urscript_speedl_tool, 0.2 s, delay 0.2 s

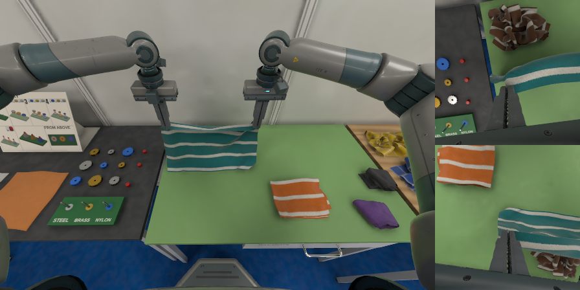R 150 405 468, 0 100 0, -100 0 -1, 3. L -195 405 465, 0 100 1, 100 0 0, 3. Base. Head 0 48. Camera 1466, 0 75 67, 100 0 0

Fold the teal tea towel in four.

speedl(in_tool([0.088, 0.002, -0.096, 0.00, 0.00, 0.00]), a=5) # right
rq_move(243) # right
speedl(in_tool([-0.085, -0.003, -0.095, 0.00, 0.00, 0.00]), a=5) # left
rq_move(243) # left
set_base([0.000, 0.000, 0.00])
set_head([0.00, 0.00])
